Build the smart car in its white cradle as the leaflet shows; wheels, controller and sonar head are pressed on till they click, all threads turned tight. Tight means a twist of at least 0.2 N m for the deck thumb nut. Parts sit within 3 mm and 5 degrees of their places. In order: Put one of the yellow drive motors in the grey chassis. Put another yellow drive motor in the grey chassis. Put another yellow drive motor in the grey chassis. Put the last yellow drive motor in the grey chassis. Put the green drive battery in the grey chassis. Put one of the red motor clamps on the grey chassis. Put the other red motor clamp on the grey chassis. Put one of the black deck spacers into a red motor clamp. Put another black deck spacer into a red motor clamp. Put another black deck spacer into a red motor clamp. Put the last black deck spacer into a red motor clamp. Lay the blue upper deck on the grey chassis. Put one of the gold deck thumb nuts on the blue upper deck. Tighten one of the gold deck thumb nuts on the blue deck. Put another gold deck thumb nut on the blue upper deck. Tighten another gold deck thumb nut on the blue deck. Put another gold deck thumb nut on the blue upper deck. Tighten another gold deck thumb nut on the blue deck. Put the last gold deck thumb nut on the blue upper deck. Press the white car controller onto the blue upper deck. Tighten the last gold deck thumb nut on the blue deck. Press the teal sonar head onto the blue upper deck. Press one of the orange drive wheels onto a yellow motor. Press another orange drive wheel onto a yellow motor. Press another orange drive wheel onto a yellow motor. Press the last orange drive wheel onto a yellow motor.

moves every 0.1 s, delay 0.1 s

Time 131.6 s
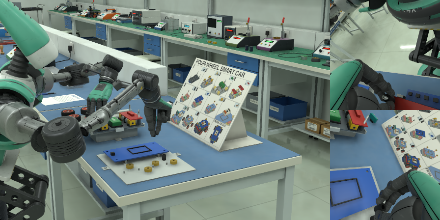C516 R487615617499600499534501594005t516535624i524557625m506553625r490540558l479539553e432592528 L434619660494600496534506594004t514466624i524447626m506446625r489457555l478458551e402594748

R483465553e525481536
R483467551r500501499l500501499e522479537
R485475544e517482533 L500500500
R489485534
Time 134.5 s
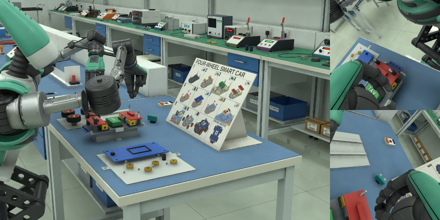C516 R465602690499600498535502594001t515537624i524558626m505548623r490543556l478542550e451577584 L424601707499600498493502600019t515471625i523436625m506436625r490460566l479460559e360587761

R492516525i498491497m500499500 L492513534502491499500
R497517511 L496514517501495500500
R499512504t500506498i498493497m500501500 L499512506501498500500
R500507500 L500507501
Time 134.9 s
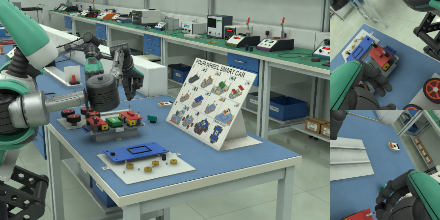C516 R462608699499600499535501594000t515538624i525558626m505548624r490543556l478542550e450578594 L421606719500600499483501598019t515471625i523436625m506436625r490460566l478461560e345586759

hold
R500500499t501507498i498493498
hold
hold
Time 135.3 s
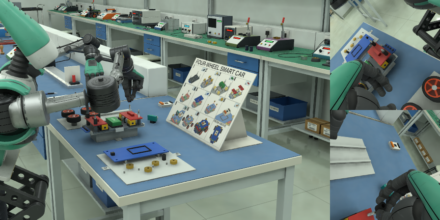C516 R462609699499600499535501594001t515537624i525558626m505549623r490543556l478542550e450579594 L421607720500600500482500598019t515471625i523436625m506436625r490460566l478461560e344585759

hold
R500500498502500501500
R501500497504500503500
R501500495505500504500i498492497m501501501 L500500499
